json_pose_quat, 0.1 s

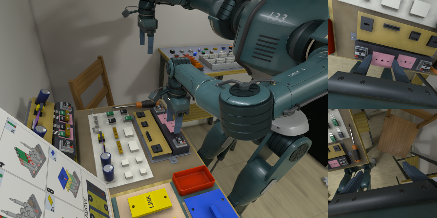R 333 -395 217, 0 0 -100, 0 -100 0, 110. L 343 -22 67, 0 0 -100, 1 -100 0, 57. Base. Camera 609 520 534, -32 -76 -56, -94 35 6
{"right": {"position": [0.333, -0.395, 0.217], "rotation": [0.000, -1.000, 0.000, 0.000], "gripper": 0.110}, "left": {"position": [0.343, -0.022, 0.067], "rotation": [0.001, -1.000, -0.003, 0.002], "gripper": 0.057}, "base": [0.000, 0.000, 0.000]}

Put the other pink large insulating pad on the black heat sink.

{"left": {"position": [0.344, -0.022, 0.062], "gripper": 0.054}}
